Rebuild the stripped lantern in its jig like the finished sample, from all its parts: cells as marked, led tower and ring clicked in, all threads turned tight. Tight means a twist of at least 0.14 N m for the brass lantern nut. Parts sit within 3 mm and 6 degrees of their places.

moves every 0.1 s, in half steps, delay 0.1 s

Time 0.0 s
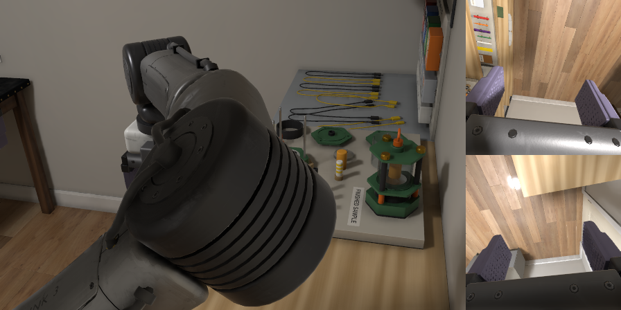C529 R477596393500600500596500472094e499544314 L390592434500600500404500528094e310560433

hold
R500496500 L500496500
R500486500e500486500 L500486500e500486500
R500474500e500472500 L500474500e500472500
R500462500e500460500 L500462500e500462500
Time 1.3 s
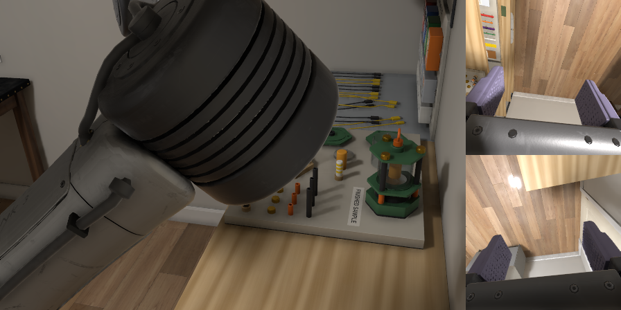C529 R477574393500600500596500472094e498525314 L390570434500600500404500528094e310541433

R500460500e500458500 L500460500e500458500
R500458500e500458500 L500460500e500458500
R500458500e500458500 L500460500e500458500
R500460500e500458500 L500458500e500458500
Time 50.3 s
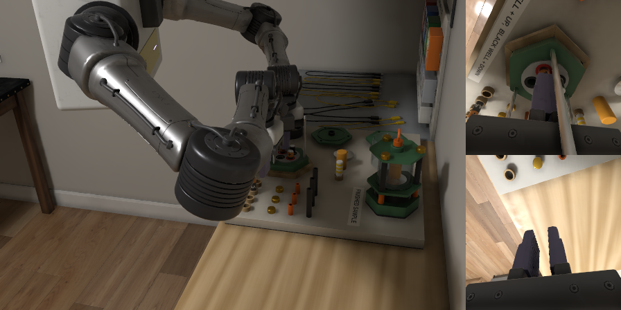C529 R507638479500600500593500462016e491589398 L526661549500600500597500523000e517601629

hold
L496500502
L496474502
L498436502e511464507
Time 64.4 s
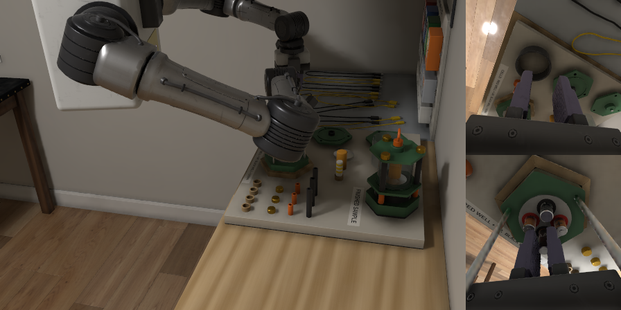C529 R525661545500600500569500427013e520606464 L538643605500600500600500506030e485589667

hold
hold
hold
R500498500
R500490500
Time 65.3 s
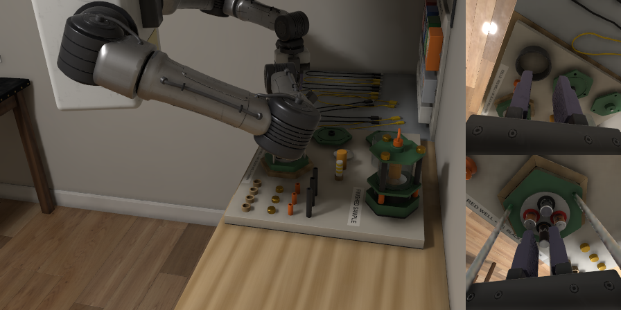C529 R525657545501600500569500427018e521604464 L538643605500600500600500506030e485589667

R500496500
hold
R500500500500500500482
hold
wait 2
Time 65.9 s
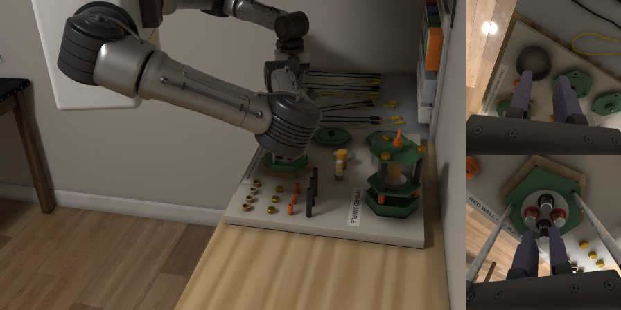C529 R525656545501600500569500427018e521604464 L538643605500600500600500506030e485589667

hold
hold
R500508500
R498520500
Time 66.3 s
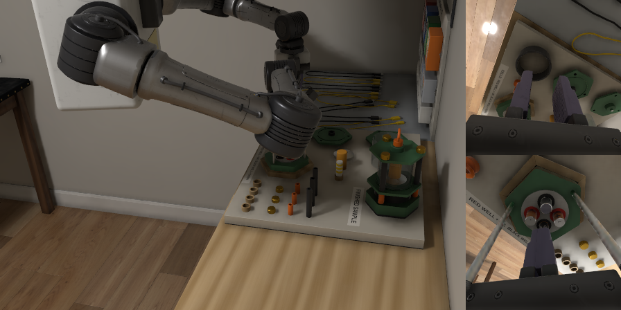C529 R525656545501600500569500427000e521604464 L538643605500600500600500506030e485589667

R498528498
R498528498
R496534498
R496532498
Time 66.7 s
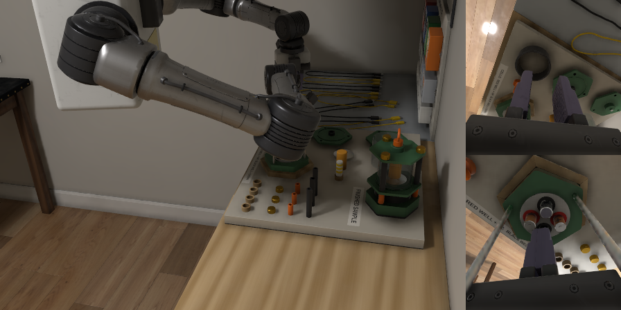C529 R525659545501600500569500427000e520605464 L538643605500600500600500506030e485589667

R496526498
hold
hold
R496500496e504492498
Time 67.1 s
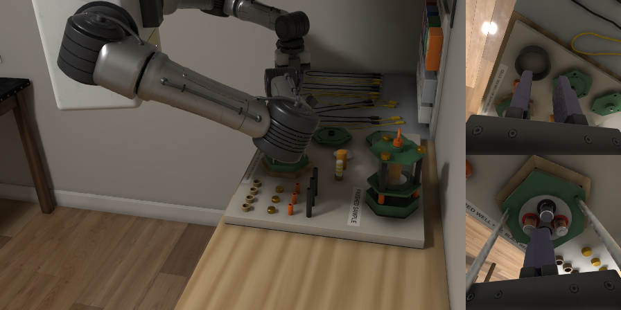C529 R525661545501600500569500427000e520606464 L538643605500600500600500506030e485589667

R496472496
R498432498
R502402502
R502394502
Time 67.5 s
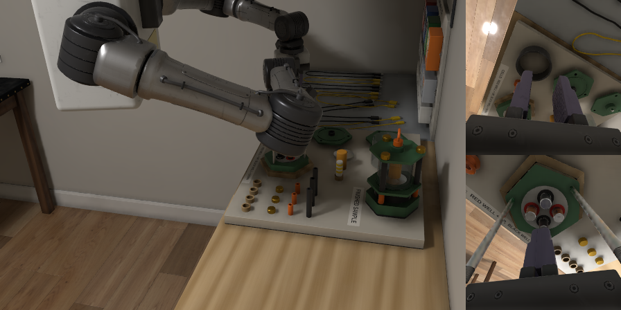C529 R524651545501600500569500427000e522603463 L538643605500600500600500506030e485589667

R500396500498496500526
R501414490494482499500
R504436478490464499500
R506466462484442498500
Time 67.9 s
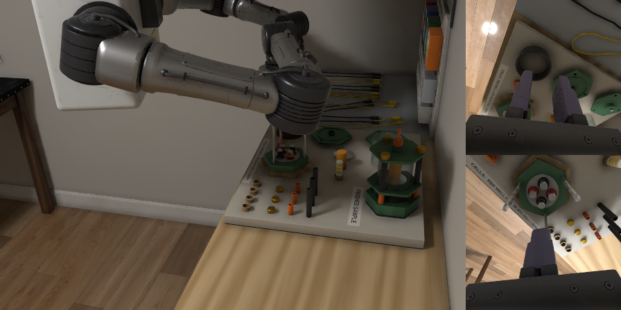C529 R525632544501600498575498434000e526592463 L538643605500600500600500506030e485589667

R509490453478426496500
R509510451476416496500e506462480
R509520449476414498500e504466480
R511526449476414498500
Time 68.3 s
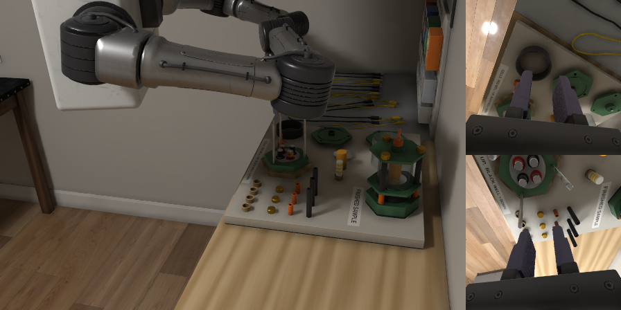C529 R526630534509599485598489484026e527583460 L538643605500600500600500506030e485589667

R511532451476416496500
R511540451476414496500
R511546453476414496500
R511556453474416495500
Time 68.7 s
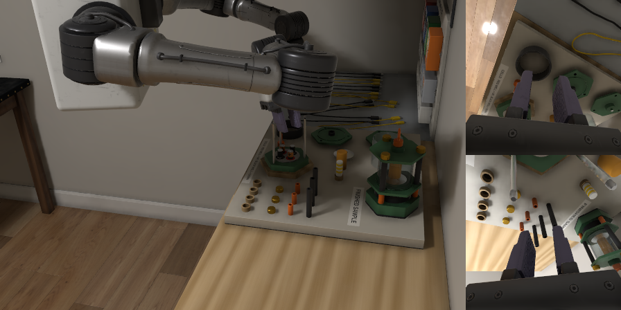C529 R529638523524595478588489546026e527578455 L538643605500600500600500506030e485589667

R510566455476418496500e496494480
R510578461480428498500e496504483
R507586471484444498500e495522491
R502576484492470499500e496530504
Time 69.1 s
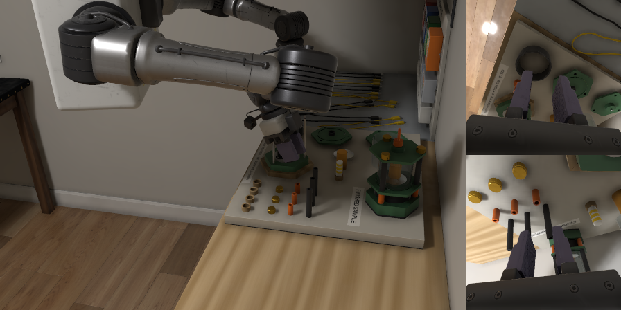C529 R531653514538590480549498587026e527578450 L538643605500600500600500506030e485589667

R498554496498490500500e495530506
R500528500
hold
hold
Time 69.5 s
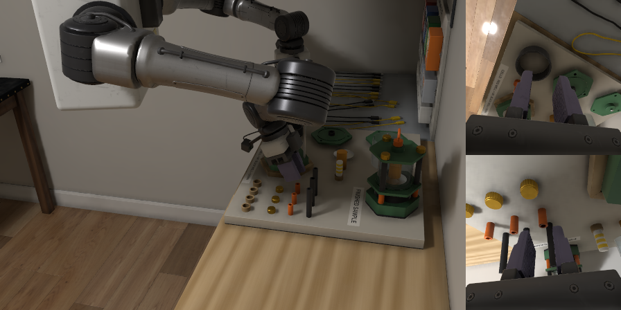C529 R531663513540590482541500591026e526583450 L538643605500600500600500506030e485589667

hold
R500518500
R500534500
R500542500
R500536502
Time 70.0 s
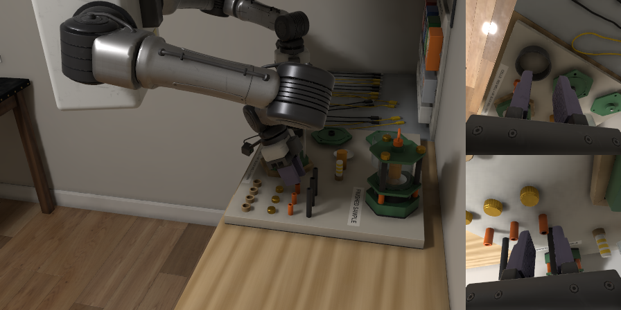C529 R531666513539590482542500591026e525586451 L538643605500600500600500506030e485589667

R500522500
R500508500
hold
R500500500500500500481
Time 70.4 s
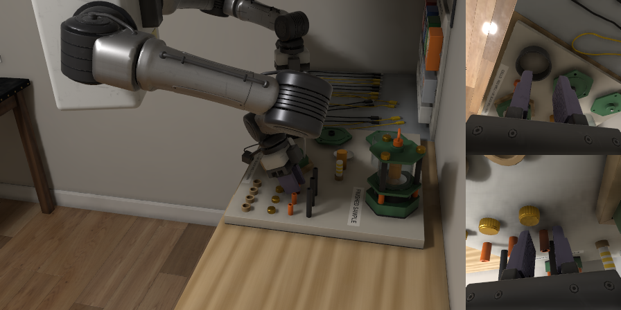C529 R531671513540590482542500591026e525589452 L538643605500600500600500506030e485589667

hold
hold
hold
hold
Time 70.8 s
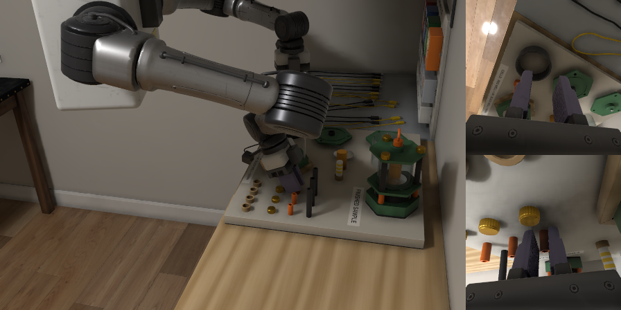C529 R531671513540590482542500591013e525589452 L538643605500600500600500506030e485589667

hold
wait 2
R500478500500500500504
R500452500
R504424504500510500500
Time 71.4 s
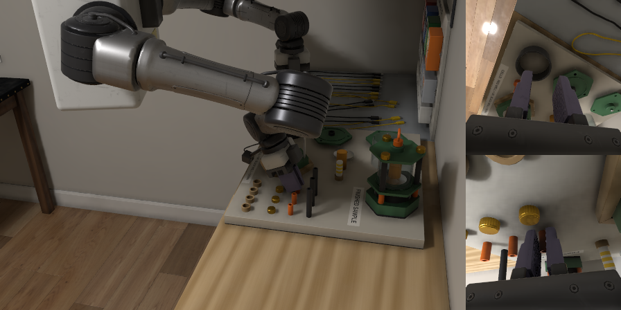C529 R531670513540590482542500591011e525588451 L538643605500600500600500506030e485589667

R507408515500524500500
R509404529500542500500e513456529
R510406539498558500500
R513412548498574500500
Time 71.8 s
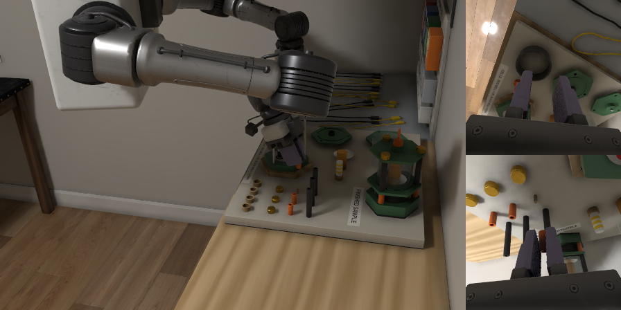C529 R532652516536590476556500583011e527579453 L538643605500600500600500506030e485589667

R515418554500582500500e511462569
R515428558500586500500e510436579
R514436560500586500500e506426581
R512448559500586500500e499446574 Le500498502
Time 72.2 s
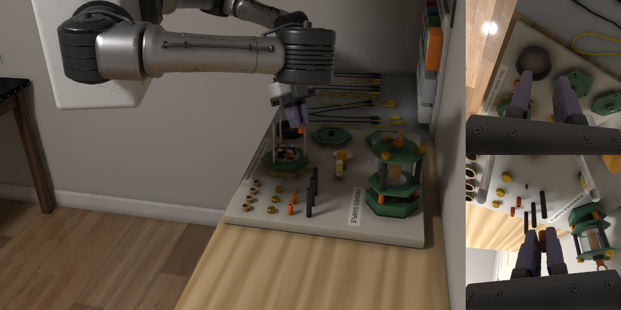C529 R535634527517590459592500538011e529570467 L538643605500600500600500506030e485589667

R512456559500586500500e496476562
R513472557500582500500e495504552
R511484553500572498500e494512540
R507510535500546498500e495522526
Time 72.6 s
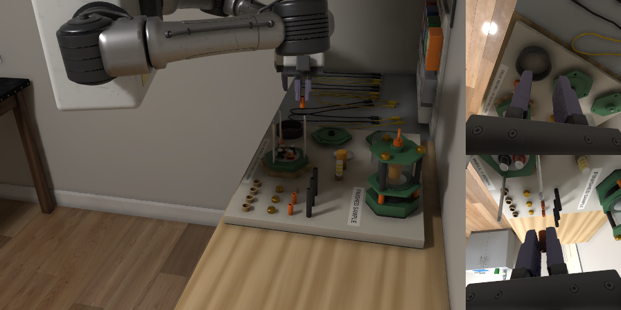C529 R538624540489590457597500476011e529564481 L538643605500600500600500506030e485588667

R503526514502522500500e499520514
R500524502e500516502
Re500502500
hold
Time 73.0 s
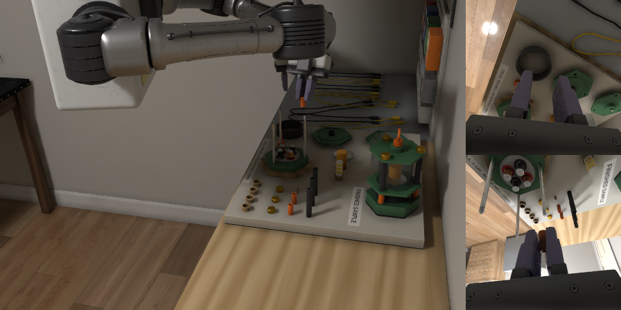C529 R539627544480590461589500455011e528567485 L538643605500600500600500506030e485588667

hold
hold
hold
hold
R504514498
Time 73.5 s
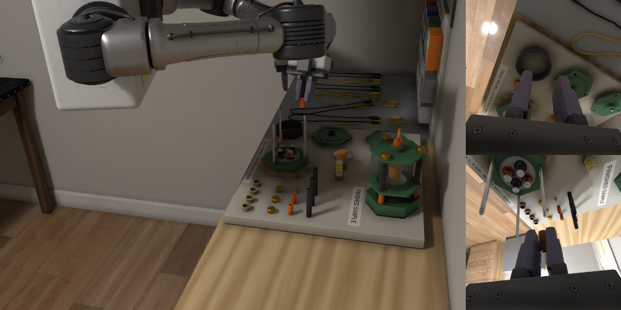C529 R538628545480590461590500455011e528567485 L538643605500600500600500506030e485588667

R508526497500500498500
R506528497
R504520498
R502518500
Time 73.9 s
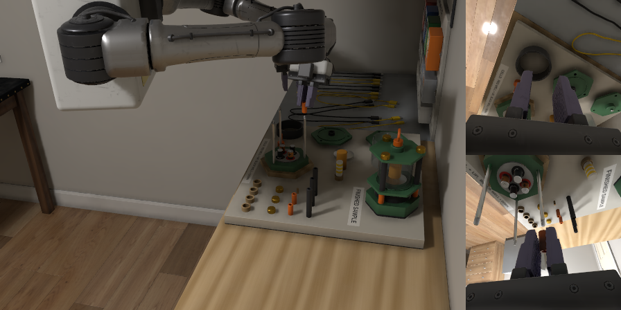C529 R540632544481590461590500455011e528570485 L538643605500600500600500506030e485588667

R500518500
R498516500
R500514500
hold
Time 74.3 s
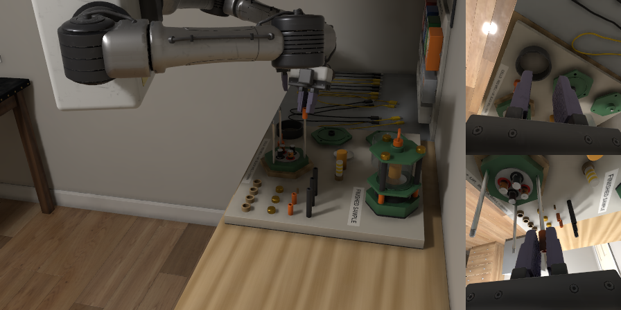C529 R540635544481590461589500455011e528572486 L538643605500600500600500506030e485588667

hold
hold
R500524500
R500550500
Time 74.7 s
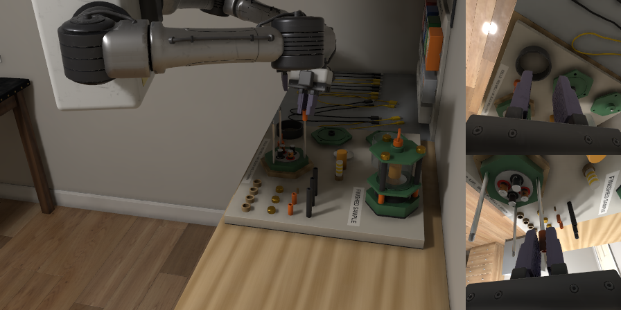C529 R540636544481590461590499455011e528573486 L538643605500600500600500506030e485588667

R498572500
R500580500
R500582498e489546513
R500578498e489540515
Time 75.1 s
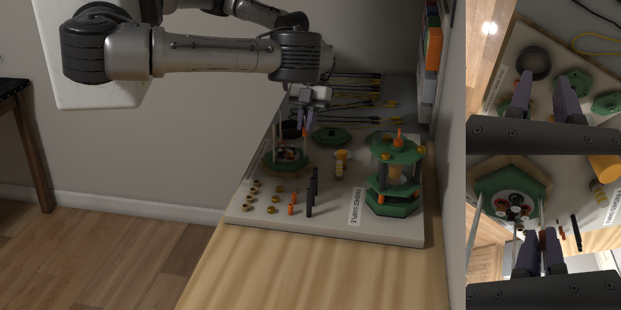C529 R540650544481590461589500455011e527581488 L538643605500600500600500506030e485588667

R500560500
R500540500502500500510
R502518500502500500506
hold
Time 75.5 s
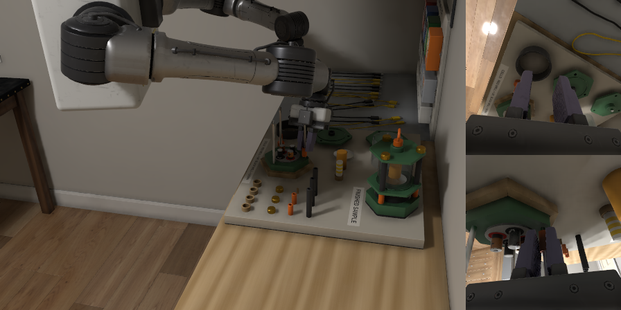C529 R540663544481590462590500455011e524589491 L538643605500600500600500506030e485588667

R500500500
hold
hold
hold
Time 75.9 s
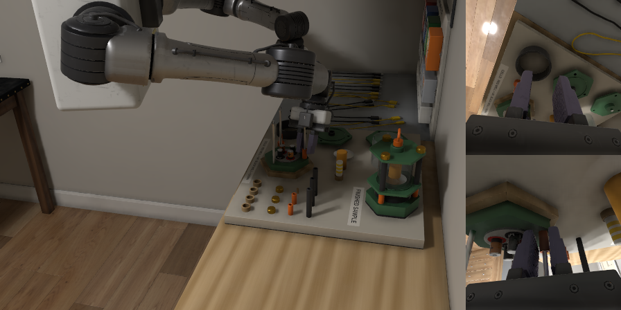C529 R540664544481590462589500455017e524589491 L538643605500600500600500506030e485588667

hold
hold
R500476500
R500448500
R502418500
